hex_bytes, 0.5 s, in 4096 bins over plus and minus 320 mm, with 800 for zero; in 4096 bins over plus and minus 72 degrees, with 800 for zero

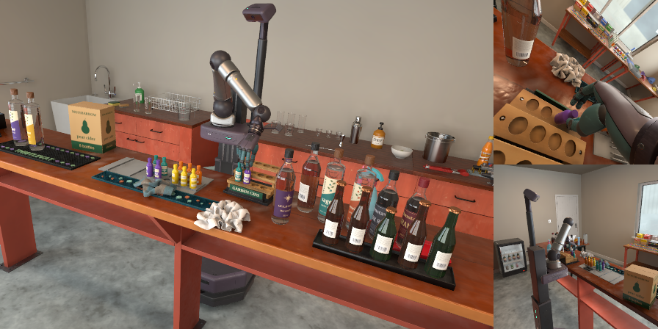R 55 535 1401, 0 100 0, -49 0 -87, 28, tips 15 26 125, 24 68 126, 6 68 125, -10 41 61, -22 40 57. Base. Camera 674, 3 35 93, 100 -9 0

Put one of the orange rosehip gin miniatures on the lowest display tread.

74E8347267FB7FA74BB788008008008008008008008008008017FD8197FF801807800800800
